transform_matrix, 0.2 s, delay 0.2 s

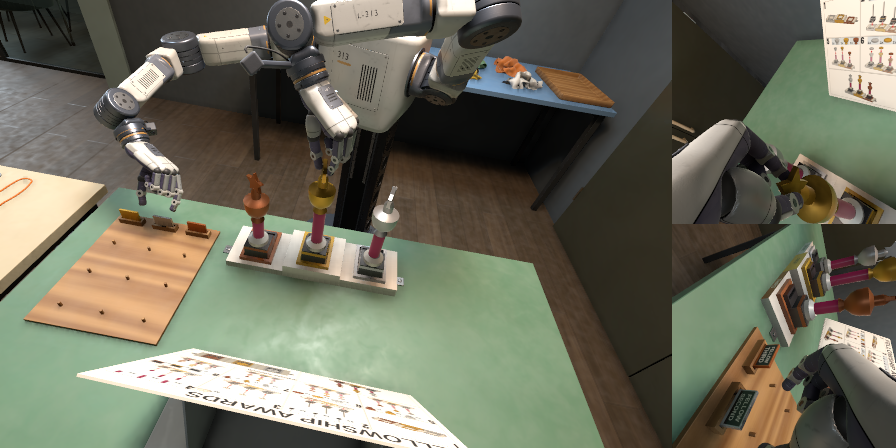R 654 -239 869, 54 19 -82, -33 94 0, 38, tips 15 10 124, 15 83 126, 6 44 74, -10 40 66, -21 39 59. L 552 133 1077, 0 0 -100, -17 -98 0, 2, tips 16 -35 125, 15 -60 126, 7 -43 74, -10 -40 66, -21 -39 59. Base. Camera 1009 351 1417, -67 -26 -69, -46 88 12
right matrix: -0.774 -0.334 0.538 0.654 -0.273 0.943 0.193 -0.239 -0.572 0.003 -0.821 0.869; gripper: 0.038; thumb: 0.015 0.010 0.124; index: 0.015 0.083 0.126; middle: 0.006 0.044 0.074; ring: -0.010 0.040 0.066; little: -0.021 0.039 0.059
left matrix: 0.985 -0.174 -0.002 0.552 -0.174 -0.985 -0.002 0.133 -0.001 0.003 -1.000 1.077; gripper: 0.002; thumb: 0.016 -0.035 0.125; index: 0.015 -0.060 0.126; middle: 0.007 -0.043 0.074; ring: -0.010 -0.040 0.066; little: -0.021 -0.039 0.059
base: 0.000 0.000 0.000

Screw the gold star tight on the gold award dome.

right matrix: -0.774 -0.334 0.538 0.655 -0.273 0.943 0.193 -0.239 -0.571 0.002 -0.821 0.869; ring: -0.010 0.040 0.065; little: -0.022 0.039 0.059
left matrix: 0.452 -0.892 0.002 0.553 -0.892 -0.452 -0.002 0.134 0.002 -0.001 -1.000 1.077; gripper: 0.000; thumb: 0.019 -0.071 0.106; index: 0.023 -0.025 0.107; middle: 0.007 -0.043 0.071; ring: -0.010 -0.040 0.063; little: -0.021 -0.039 0.057
